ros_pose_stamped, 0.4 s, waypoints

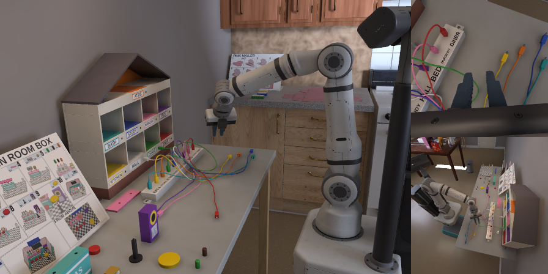R 536 -91 140, 34 -46 -82, -81 -58 -1, 19. Base. Camera -14 1152 562, 42 -86 -31, -90 -43 -3
pose: {position: {x: 0.5362, y: -0.0912, z: 0.1399}, orientation: {x: 0.848, y: -0.438, z: 0.268, w: 0.134}}
gripper: {position: 0.0187}
base: {forward: 0.0000, left: 0.0000, turn_left: 0.000}

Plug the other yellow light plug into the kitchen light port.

pose: {position: {x: 0.5232, y: -0.1714, z: 0.0856}, orientation: {x: 0.756, y: -0.580, z: 0.238, w: 0.186}}
base: {forward: -0.0001, left: 0.0000, turn_left: 0.000}
